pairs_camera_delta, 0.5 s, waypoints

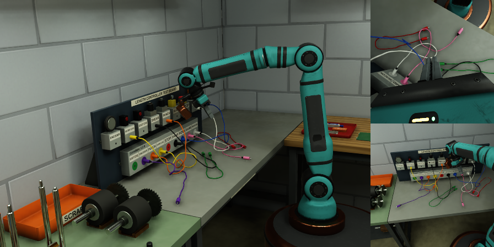R 125 -38 2032, 51 79 34, 26 23 -94, 3. Camera 668, -5 -97 -25

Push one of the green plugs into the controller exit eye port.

position x=-29 y=+49 z=-7 rotation rx=-2.4 ry=-50.4 rz=-13.7 grip=+3
